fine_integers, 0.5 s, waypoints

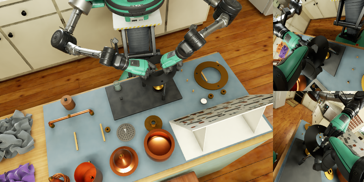R 447 -3 153, -2 23 -97, 9 97 23, 24, tips 16 20 109, 16 75 106, 6 45 63, -10 43 56, -22 42 51. L 464 117 182, 12 15 -98, 35 92 19, 0, tips 18 -38 104, 19 -55 106, 6 -48 64, -10 -43 56, -22 -42 51. Base. Camera 1000 -46 929, -52 -1 -85, 10 99 -7
44656,-258,15340,-1308,-30904,-3565,2444,1621,2049,10853,1628,7484,10642,638,4503,6276,-1026,4263,5608,-2181,4186,5097,46431,11663,18155,5603,29834,2620,0,1813,-3846,10431,1908,-5526,10634,591,-4824,6425,-1036,-4321,5566,-2189,-4166,5106,0,0,0

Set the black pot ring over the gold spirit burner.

44464,-161,16044,-1306,-30928,-3270,922,2015,5144,9129,2235,4680,9338,637,4499,6221,-1056,4250,5571,-2154,4226,5043,46209,12023,18117,5529,29849,2695,0,2197,-6487,8476,2395,-3353,8956,630,-4514,6383,-1059,-4356,5539,-2139,-4140,5157,13,8,1
